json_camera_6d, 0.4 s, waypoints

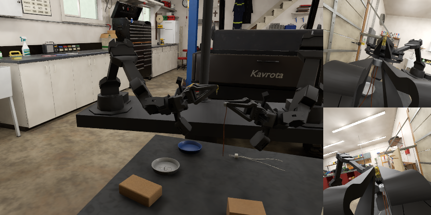R 149 -54 682, 91 -25 -32, -26 25 -93, 7. L 195 -6 686, -98 -20 -5, 1 -28 96, 16. Camera 1201, 0 -96 -29
{"right": {"position": [0.149, -0.054, 0.682], "rotation": [-0.311, -0.935, -0.169, -0.259, 0.255, -0.932], "gripper": 0.007}, "left": {"position": [0.195, -0.006, 0.686], "rotation": [0.206, -0.939, -0.274, 0.011, -0.278, 0.961], "gripper": 0.016}}

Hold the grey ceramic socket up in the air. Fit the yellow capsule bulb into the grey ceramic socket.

{"right": {"position": [0.175, -0.046, 0.680], "rotation": [-0.336, -0.921, -0.195, -0.197, 0.271, -0.942], "gripper": 0.000}, "left": {"position": [0.195, -0.006, 0.686], "rotation": [0.210, -0.940, -0.269, 0.015, -0.272, 0.962], "gripper": 0.006}}
